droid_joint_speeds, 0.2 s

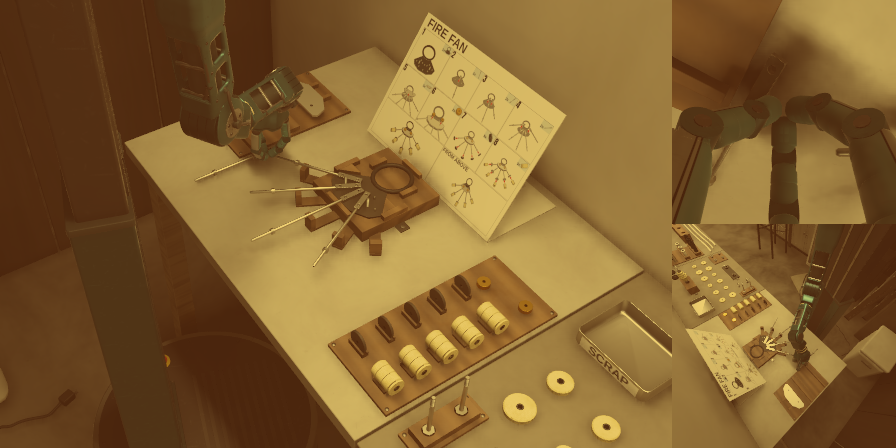R joints -48 -2 78 44 -59 101, 233 274 28, -1 5 -100, 32 -95 -5, 4, tips 0 -11 153, 9 5 152, -8 5 152. Torso joints 844. Base. Camera -40 -1200 1324, 20 67 -71, 96 -27 1

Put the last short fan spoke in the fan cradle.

[-0.23, -0.24, 0.54, -0.16, -0.07, 0.42, 0.97, 0.000, 0.000, 0.000, 0.000, 0.000, 0.000, 0.000, 0.000, 0.000, 0.000, 0.000, 0.000, 0.00]
